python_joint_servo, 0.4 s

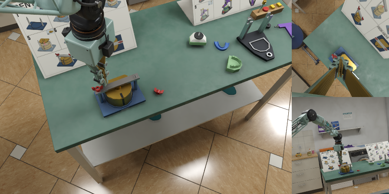R joints -35 55 74 0 52 -95, 810 543 139, -1 0 -100, 77 64 -1, 0. Torso joints 227. Camera 756 63 832, 21 45 -87, 91 -41 1
arm.servo_j([-0.607, 0.965, 1.287, 0.006, 0.899, -1.659])
arm.gripper.move(0.000)
torso.move(0.227)

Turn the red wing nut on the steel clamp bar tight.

arm.servo_j([-0.577, 0.912, 1.416, 0.008, 0.814, -1.690])
